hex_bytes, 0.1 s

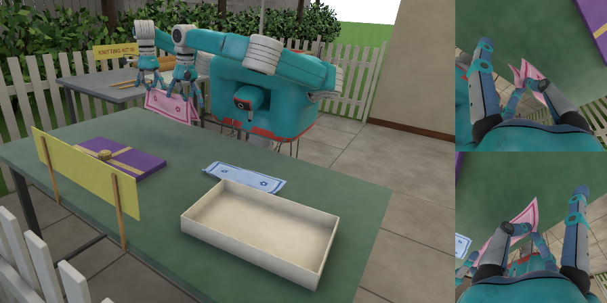R -291 307 1162, 4 100 -2, 54 0 84, 0, tips 0 -8 121, 81 0 120, 0 4 119, -75 0 121. L -138 306 1018, -4 100 2, -54 0 -84, 0, tips 0 -7 119, 75 0 122, 0 -20 120, -76 0 122. Base. Camera 1284, 2 44 90, 100 -5 0

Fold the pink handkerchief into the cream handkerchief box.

800800800800800800FFF800800800800800800800800800800800800800800800800800800FFF800800800800800800800800800800800800800800800
